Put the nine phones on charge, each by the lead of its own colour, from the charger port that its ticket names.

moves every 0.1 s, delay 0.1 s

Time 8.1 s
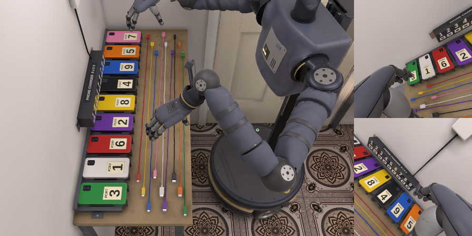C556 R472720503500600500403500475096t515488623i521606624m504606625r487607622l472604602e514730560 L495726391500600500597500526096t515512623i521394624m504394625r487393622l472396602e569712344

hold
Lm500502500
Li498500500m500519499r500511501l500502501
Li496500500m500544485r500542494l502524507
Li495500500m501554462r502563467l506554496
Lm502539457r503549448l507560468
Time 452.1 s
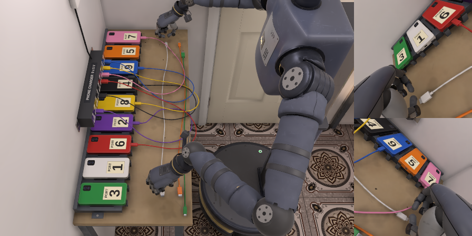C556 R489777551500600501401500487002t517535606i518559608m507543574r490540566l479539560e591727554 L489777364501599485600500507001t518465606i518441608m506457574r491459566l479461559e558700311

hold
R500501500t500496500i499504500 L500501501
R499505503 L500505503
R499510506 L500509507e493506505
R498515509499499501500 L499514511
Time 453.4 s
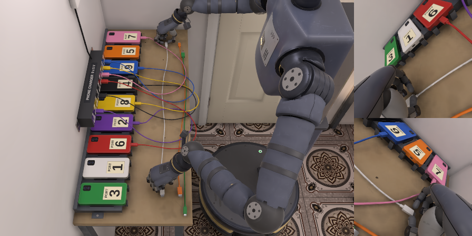C556 R488790553499600500401499486007t517531606i518563608m507543574r490540566l479539560e589730552 L488786369501599485600500507001t518465606i518441608m506457574r491459566l479461559e554707316

R503500484
R502499487 L500501500
R501499491i500500499 L500501500
R500500495
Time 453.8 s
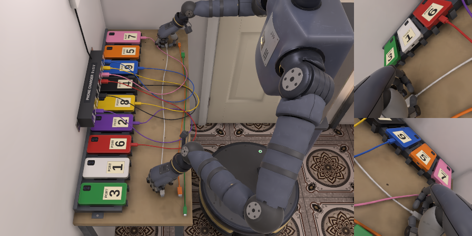C556 R489789547499600500401499486007t517531606i518563608m507543574r490540566l479539560e591731549 L488786369501599485600500507001t518465606i518441608m506457574r491459566l479461559e554707316

hold
hold
Rt500504500i500496500
Rt501503499i500498499l500500499
Rt501509496i501492496m500500497r500500497l500500498
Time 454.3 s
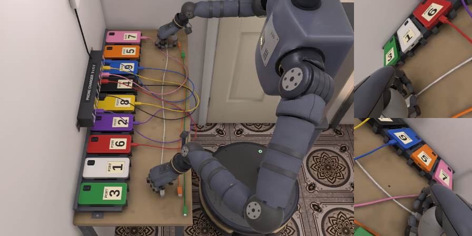C556 R489789546499600500401499486005t517533606i518561607m507543574r490540566l479539560e591732549 L488786369501599485600500507001t518465606i518441608m506457574r491459566l479461559e554707316

Rt500500499i500498500m499500500r500500499l500500499
Rt501506497i501493497m500500498r500500498l500500499
Rt500498502i500502502m500500502r500500502l500500501
Rt501503499i501496499m500501500r500501500l501500500
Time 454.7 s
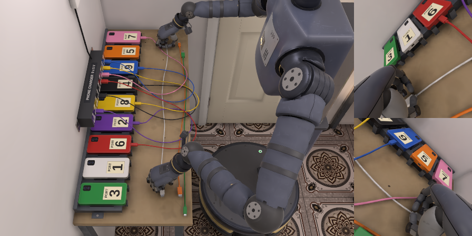C556 R489789546499600500401499486000t518538604i519556605m506543572r490540564l479539558e591732549 L488786369501599485600500507001t518465606i518441608m506457574r491459566l479461559e554707316

Rt499497503i499503503m500500502r500500501l500500501 L500502500
Rm500500501 L500503500
R500501500r500500501 L500505500
R500502500 L500506500
